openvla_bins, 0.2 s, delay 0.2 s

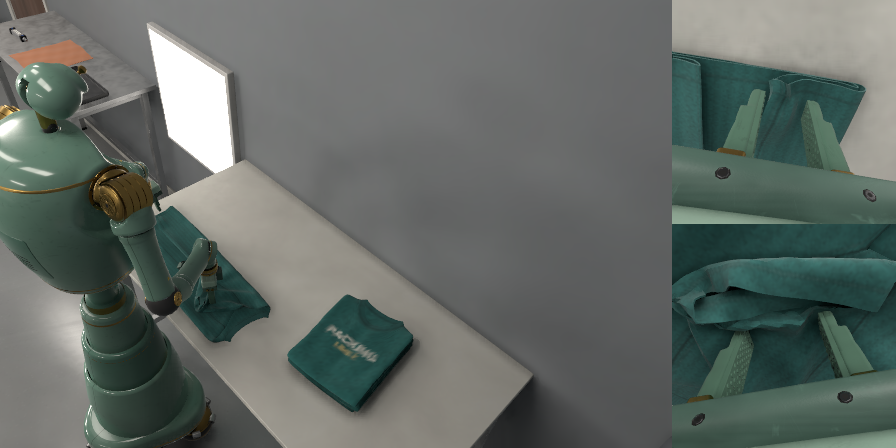R -432 240 1869, -4 73 68, -21 -67 71, 58. L -720 -51 2119, 6 65 76, 72 -56 42, 33. Base. Camera 1496, 5 -73 -68

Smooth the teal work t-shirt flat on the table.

118 130 126 128 128 128 133 128 128 128 128 128 128 77 128 128 128
